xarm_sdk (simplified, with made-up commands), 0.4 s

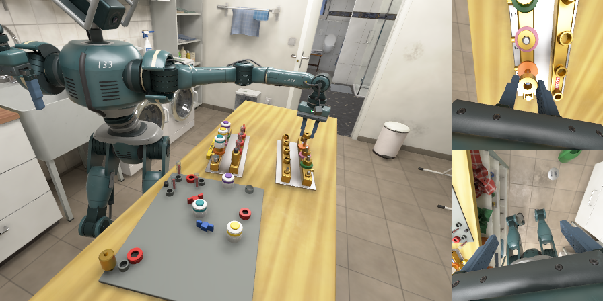R 347 -63 1152, 0 0 -100, 0 -100 0, 110. L 16 784 965, 0 0 -100, -41 -91 1, 31. Base. Camera 870 473 1383, -85 -1 -52, -5 100 6
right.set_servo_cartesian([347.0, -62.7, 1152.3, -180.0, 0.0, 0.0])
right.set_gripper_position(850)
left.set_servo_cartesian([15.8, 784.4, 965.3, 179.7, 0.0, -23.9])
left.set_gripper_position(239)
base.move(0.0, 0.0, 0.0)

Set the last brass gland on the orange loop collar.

right.set_servo_cartesian([347.0, -62.8, 1152.3, -180.0, 0.0, 0.0])
left.set_servo_cartesian([15.8, 784.4, 951.9, 179.7, 0.0, -23.9])
left.set_gripper_position(0)
base.move(0.0, -0.2, 0.0)
